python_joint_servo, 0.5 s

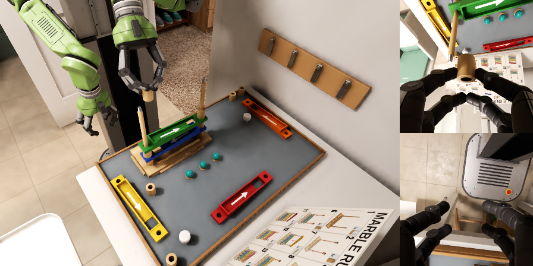R joints -9 -68 40 100 28 -93 -62, 133 -189 817, -9 -2 -100, -16 99 0, 44, tips 18 -30 147, 18 30 147, -18 30 147, -18 -30 147. L joints -68 -33 52 103 8 -116 -9, 338 -101 1074, 62 -17 -77, 26 96 0, 19, tips 18 17 146, 18 -18 146, -18 -6 142, -18 7 142. Torso joints 839. Base. Camera 751 -304 1446, -48 44 -76, 62 78 6
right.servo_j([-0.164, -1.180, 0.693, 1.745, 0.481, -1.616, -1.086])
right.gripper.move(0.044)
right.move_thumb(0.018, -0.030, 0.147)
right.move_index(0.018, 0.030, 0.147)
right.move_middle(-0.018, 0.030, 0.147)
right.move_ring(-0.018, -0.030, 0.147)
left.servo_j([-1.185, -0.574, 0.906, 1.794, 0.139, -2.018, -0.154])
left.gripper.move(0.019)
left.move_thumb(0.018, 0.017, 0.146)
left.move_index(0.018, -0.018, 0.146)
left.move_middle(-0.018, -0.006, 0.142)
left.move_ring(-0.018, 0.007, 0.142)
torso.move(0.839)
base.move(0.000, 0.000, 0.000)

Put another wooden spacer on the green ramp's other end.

right.servo_j([-0.166, -1.180, 0.694, 1.745, 0.481, -1.615, -1.084])
left.servo_j([-1.171, -0.488, 0.902, 1.727, 0.156, -1.970, -0.257])
left.gripper.move(0.004)
left.move_thumb(0.018, 0.006, 0.142)
left.move_index(0.018, -0.001, 0.140)
left.move_middle(-0.018, -0.003, 0.140)
left.move_ring(-0.018, 0.004, 0.140)
